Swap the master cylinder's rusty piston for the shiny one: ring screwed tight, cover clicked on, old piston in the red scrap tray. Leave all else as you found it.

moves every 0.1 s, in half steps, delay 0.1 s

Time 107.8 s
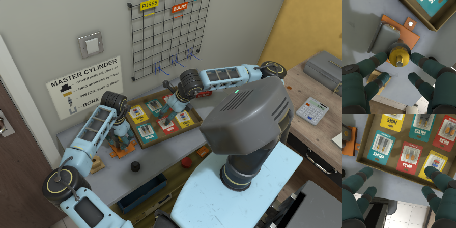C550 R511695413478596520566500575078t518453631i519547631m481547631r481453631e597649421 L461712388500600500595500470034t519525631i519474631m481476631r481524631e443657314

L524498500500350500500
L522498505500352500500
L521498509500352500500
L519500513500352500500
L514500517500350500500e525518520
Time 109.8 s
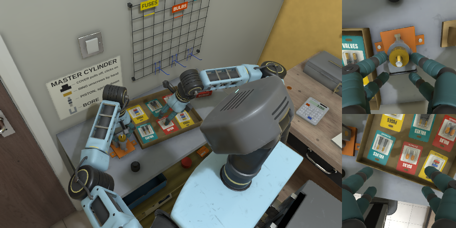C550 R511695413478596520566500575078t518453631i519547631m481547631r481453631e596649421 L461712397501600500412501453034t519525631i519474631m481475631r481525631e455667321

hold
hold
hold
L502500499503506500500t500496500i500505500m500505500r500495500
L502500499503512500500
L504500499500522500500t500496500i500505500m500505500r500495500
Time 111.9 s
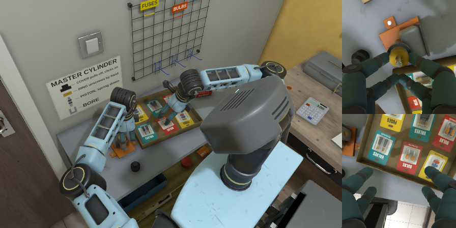C550 R511695413478596520566500575078t518453631i519547631m481547631r481453631e596649421 L468712394500600500477500597023t518519630i519480631m481494626r481506626e450663319

L499498496500508500500t500478490i500534482m500520488r500481488
L500498494500516500500t500471485i500543473m500528480r500472480
L501498492500532500500i500543471m500528479r500472479
L501498489500546500500t500471485r500472479
L500496487500556500500
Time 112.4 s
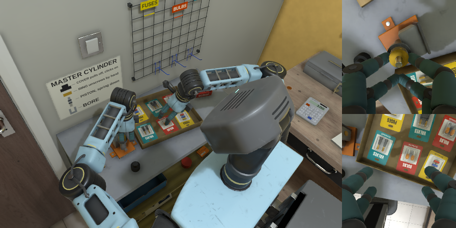C550 R511695413478596520566500575078t518453631i519547631m481547631r481453631e596649421 L468712393500600500488500599021t518519630i519481631m481495626r481505626e450663319

L500496487500560500500
L498498486500562500500
L497498487502562499500
L497498487502560499500
L495496488500560500500
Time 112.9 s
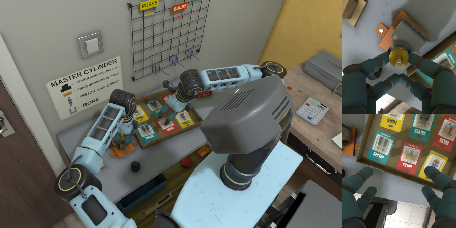C550 R511695413478596520566500575078t518453631i519547631m481547631r481453631e596649421 L467712391500600500531500595021t518519630i519481631m481495626r481505626e448662317

L495498488500560500500
L494498490500562500500
L494498490501562502500
L494496490503562500500
L492496491502560499500
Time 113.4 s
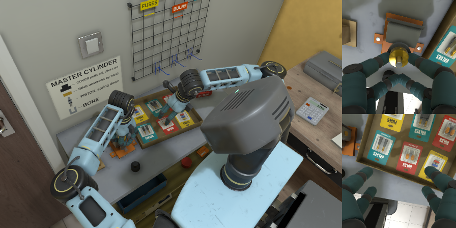C550 R511695413478596520566500575078t518453631i519547631m481547631r481453631e596649421 L466712390500600500568500573021t518519630i519481631m481495626r481505626e446661316

L492498491500560500500
L491498492500562500500
L491498492500562500500
L489498493500562500500
L501500502500482500500
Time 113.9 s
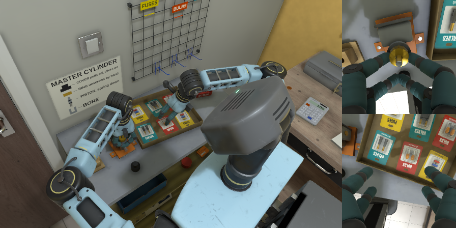C550 R511695412478596520566500575078t518453631i519547631m481547631r481453631e597649421 L465712388500600500592500538021t519519630i519481631m481495626r481505626e444659314

hold
hold
hold
hold
L496498498500512500500
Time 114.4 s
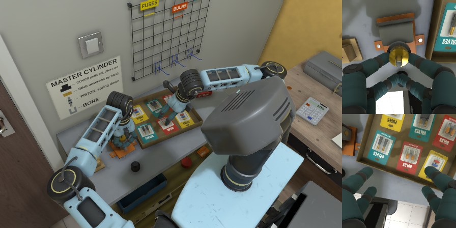C550 R511695412478596520566500575078t518453631i519547631m481547631r481453631e596649421 L465712388500600499588500548021t518519630i519481631m481495626r481505626e445659315

L495498497500524500500
L496498498502522499500
hold
hold
L499500498501502502500
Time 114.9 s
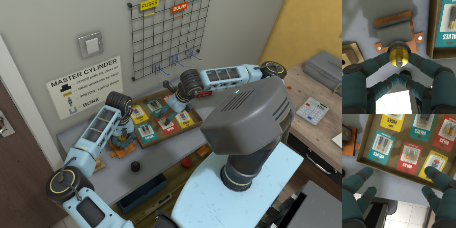C550 R511695412478596520566500575078t518453631i519547631m481547631r481453631e596649421 L465712388501600499592500539022t519519630i519481631m481495626r481505626e444659314

hold
hold
hold
L499498498500514500500
L496498498500524500500
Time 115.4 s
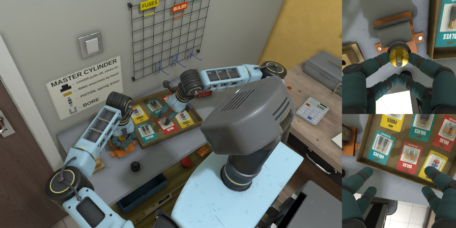C550 R511695413478596520566500575078t518453631i519547631m481547631r481453631e596649421 L465712388500600500593500538022t519519630i519481631m481495626r481505626e444659314

L496498498500524500500
hold
hold
hold
hold
L497498497502516499500
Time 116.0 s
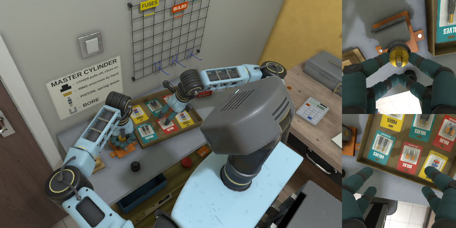C550 R511695413478596520566500575078t518453631i519547631m481547631r481453631e597649421 L464712388500600499596500527021t519519630i519481631m481495626r481505626e444658314

L495498497502526499500
L495498497502526499500
L497498497500516500500
hold
hold
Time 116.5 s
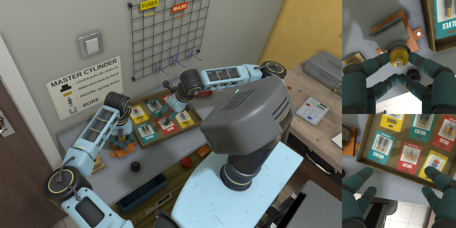C550 R511695413478596520566500575078t518453631i519547631m481547631r481453631e597649421 L464712388500600500599500516021t520519630i519481631m481495626r481505626e444658314

hold
Rt500512500i500489500m500487500r500512500 Lt499485494i500524489m500515491r500485491
R498500494 L500494497t499500500i500499500m500499500r500499500
R490502482500494500500t500512500i500489500m500488500r500512500 L500476497t500502500i500498500m500498500r500502500
R479508463500488500500t500512500i500489500m500488500r500512500 L499454496t500504500i500496500m500496500r500504500
R461516436500476500500t500510500i500488500m500490500r500510500 L494426487501498502500t500510500i500490500m500485502r500516502
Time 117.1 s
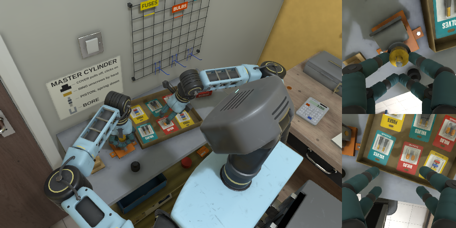C550 R510695412478596519565500576058t518464631i519538631m481536631r481464631e596649421 L464711388500600499599500515025t520521630i519479631m481493627r481506627e444657314

R446522415501468502500t500503499i500494499m500494499r500506499 L487414472503494503500t499513500i500488500m500479503r500522503
R433526397500462503500t500503500i500496500m500496500r500504500 L468428441504484505500t499509500m500480503r500521503
R426530389501458504500t500503499i500496499m500496499r500504499 L448454408506474508500t499504500i500495500m500486502r500514502
R424532383501456504500t500508499i500490498m500490498r500510498 L431478383508466509500t500501501m500492502
R424534383501456504500t500501500i500497500m500497500r500503500 L426488371509464511500m500495501r500504501
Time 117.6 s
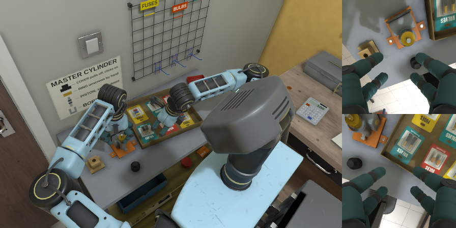C550 R499700396473595514547500588039t518473631i519528631m481527631r481473631e581654423 L459698381497600502598502522049t519533630i519468631m481472630r481529630e437652307

R428540388502458506500i500501501m500502501r500499501 L425494369509462511500
R434550398502462506500t500497501r500496501 L427496368510462512500
R448568421501470504500 L426496371512462511500r500501500
R463582445501480504500i500501500 L426494371512462511500
R481582469500488503500 L426496371511462509500
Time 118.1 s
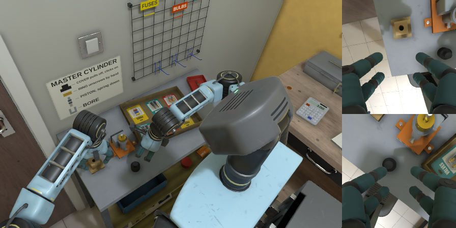C550 R484709374468594508521499598035t518474631i519526631m481525631r481475631e560661419 L443696355488599509588506547049t519533631i519468631m481467631r481532631e427652278

R494570487500494503500 L428496372512462508500
R502544496 L429496377512464508500
R503522500 L433496384512466508500
L445496405509472508500
L459496427507480505500
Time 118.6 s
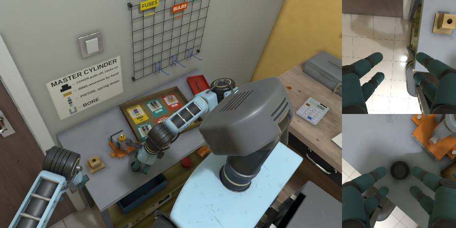C550 R482722370467594506515499599036t518474631i519526631m481526631r481474631e558667416 L428695330479597515573505568049t519533631i519468631m481467631r481533631e431648246

L476498457504488502500
L490498479501494502500
hold
hold
hold
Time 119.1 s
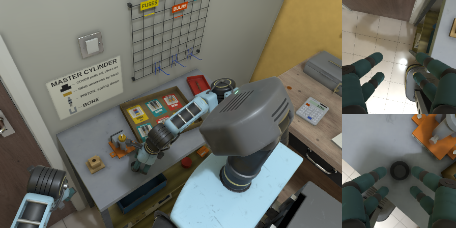C550 R482722370466594506515499599036t518474631i519526631m481526631r481474631e558667416 L422695320476596516566504575049t519533631i519467631m481467631r481533631e437645235

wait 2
L504498502
R504500502
L505498503
L504500502
hold
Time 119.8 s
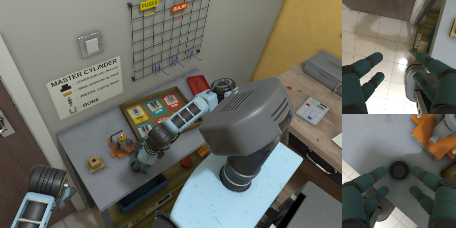C550 R482722370466594506515499599036t518474631i519526631m481526631r481474631e559667417 L422695321476596516566504575049t519533631i519467631m481467631r481533631e436645235

hold
hold
R503514500 L503498500
R503528500498500501500
R504528499
hold
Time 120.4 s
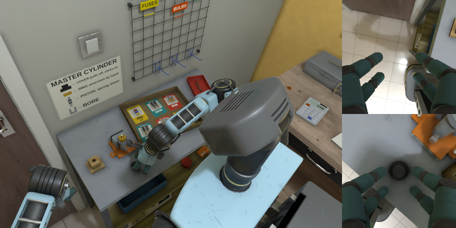C550 R482724370466594506515500599036t518474631i519526631m481526631r481474631e559668416 L422695321476596516566504575049t519533631i519467631m481467631r481533631e436645236

hold
R503500500
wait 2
Rt500512500i500488500m500488500r500511500
hold
Rt500512500i500487500m500488500r500512500
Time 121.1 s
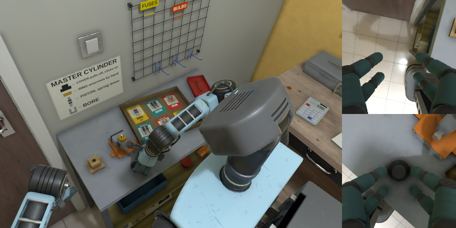C550 R482726370466594505515500599032t518476631i519524631m481524631r481476631e560669416 L423695321476596516566504575049t519533631i519467631m481467631r481533631e436645236

Rt500502499i500496499m500497499r500503499
Rt500504498i500493497m500495498r500505498
Rt500507496i500488494m500491495r500508496
R503490500t500508496i500487494m500490495r500509496
R503472500t500509497i500486495m500492497r500508497
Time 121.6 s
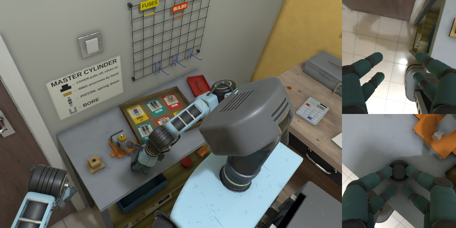C550 R482726370466594505515500599017t518484631i519517631m481512629r481488629e560669416 L423695321476596516566504575049t519533631i519467631m481467631r481533631e436645236

R503444500e493470511
R503414500
R498390504
R493374514500502500500
R479382534500508500500
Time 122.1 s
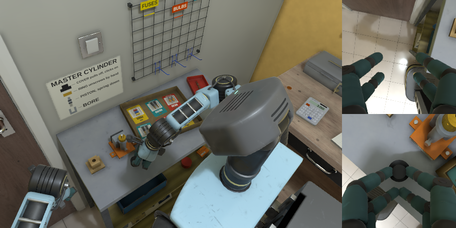C550 R482714371466594505515500599016t518485630i519516631m481506627r481493627e559663418 L423695321476596516566504575049t519533631i519467631m481467631r481533631e436646236

R460408561500514500500
R442442583500518500500
R436470594500522500500
R442492583500520500500
R458512562
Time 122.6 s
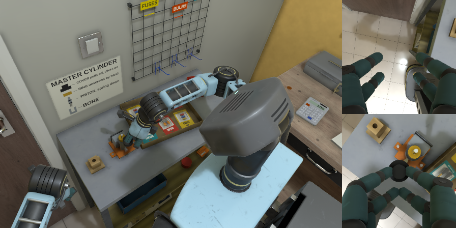C550 R473697383467594508524500597016t518485630i519516631m481506627r481493627e556655419 L422695321476596516566504575049t519533631i519467631m481467631r481533631e436646236

R476520536501508502500
R492518518
hold
hold
hold
